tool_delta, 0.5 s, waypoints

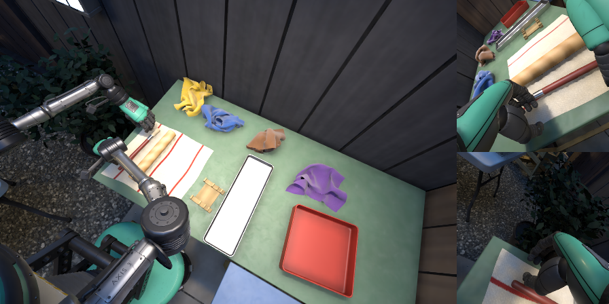R -414 768 321, -1 100 0, -83 -1 56, 22, tips 15 28 123, 21 65 125, 4 65 125, -12 67 122, -28 69 109. L -326 770 476, -1 100 0, -89 -1 45, 28, tips 15 -25 124, 21 -68 125, 4 -68 125, -12 -68 122, -28 -70 109. Base. Camera 1560, 5 90 43, 100 -5 0

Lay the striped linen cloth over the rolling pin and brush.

R501500507500499504503t500499501i500502500m500501500r500500500l500500500 L500498506501500501499t500500500i500500500m500500500r500500500l500500500
